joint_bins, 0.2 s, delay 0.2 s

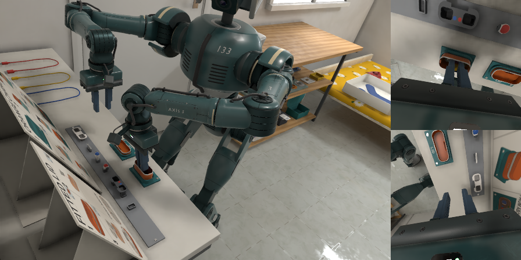R joints 95 42 -85 109 -83 96 -8, 425 -152 893, -1 1 -100, 97 -26 -1, 28. L joints 96 17 -100 88 94 -91 55, 468 65 822, -3 16 -99, -26 -95 -15, 8. Torso joints 264. Base. Camera 959 471 1429, -72 -38 -58, -57 80 17

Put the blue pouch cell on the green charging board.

128 128 128 128 128 128 128 64 125 141 132 140 125 139 128 1 128 128 128 128
